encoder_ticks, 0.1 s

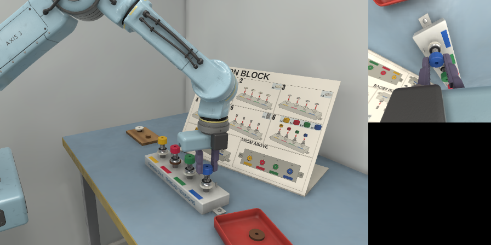R joints 22 46 -16 85 -1 59 45, 559 -309 93, 0 0 -100, -97 24 0, 25. Torso joints 518. Camera 161 -805 427, 51 79 -34, 84 -54 0
2299,2576,1865,3016,2040,2722,2557,25,518

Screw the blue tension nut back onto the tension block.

2254,2594,1772,3011,2119,2750,2805,0,518
